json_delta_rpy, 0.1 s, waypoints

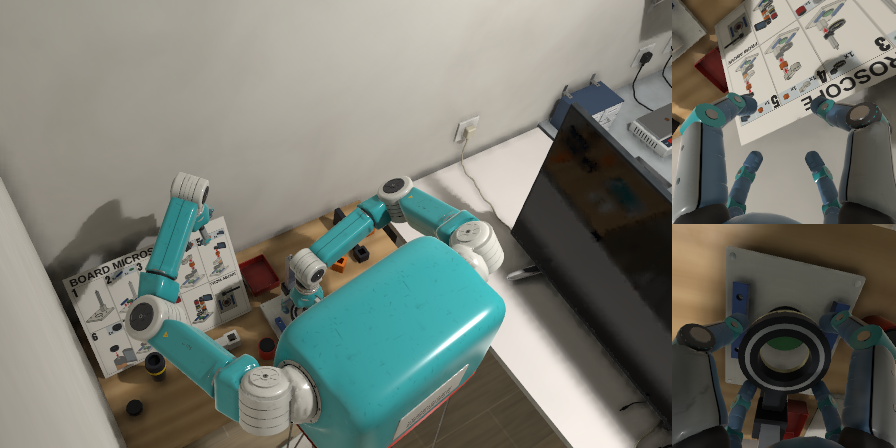R 325 -58 846, -1 0 -100, 67 74 -1, 86, tips 0 -50 123, 49 0 123, 0 50 123, -49 0 123. L 572 113 1087, 24 -8 -97, -9 99 -10, 67, tips 0 40 123, 40 0 123, 0 -40 123, -40 0 123. Base. Camera -352 557 2414, 43 -44 -79, -64 -77 8

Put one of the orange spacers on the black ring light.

{"right": {"position": {"x": -0.5, "y": -0.1, "z": 0.8}, "rotation": {"roll": -0.4, "pitch": -0.6, "yaw": -0.2}, "grip": 0.76, "thumb": {"thumb_x": 0.0, "thumb_y": -5.6, "thumb_z": -0.1}, "index": {"index_x": 5.6, "index_y": 0.0, "index_z": -0.1}, "middle": {"middle_x": 0.0, "middle_y": 4.0, "middle_z": -0.1}, "ring": {"ring_x": -5.0, "ring_y": 0.0, "ring_z": -0.1}}, "left": {"rotation": {"roll": 0.0, "pitch": -0.1, "yaw": -0.5}, "thumb": {"thumb_x": 0.0, "thumb_y": 0.2, "thumb_z": 0.0}, "index": {"index_x": 0.3, "index_y": 0.0, "index_z": 0.0}, "middle": {"middle_x": 0.0, "middle_y": -0.3, "middle_z": 0.0}, "ring": {"ring_x": -0.3, "ring_y": 0.0, "ring_z": 0.0}}, "base": {"forward": -0.9, "left": 0.0, "turn_left": 0.0}}
